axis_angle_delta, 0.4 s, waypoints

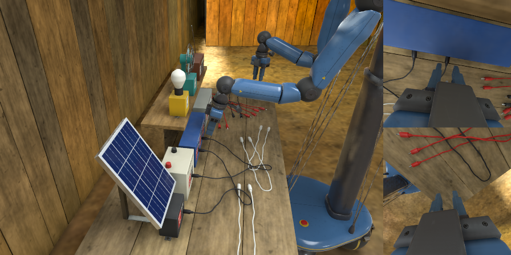R 390 -304 132, 5 8 -100, 85 -53 0, 28. L 599 233 86, 25 0 -97, 1 -100 0, 28. Base. Camera 484 1347 769, 15 -84 -51, -99 -17 -1

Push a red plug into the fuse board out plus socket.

right position: -0.6 3.4 -0.7; rotation: 0.08 -0.04 1.00 25.4
left position: -7.5 -0.9 3.6; rotation: -0.04 -1.00 -0.07 4.6
base: -0.1 0.0 0.0
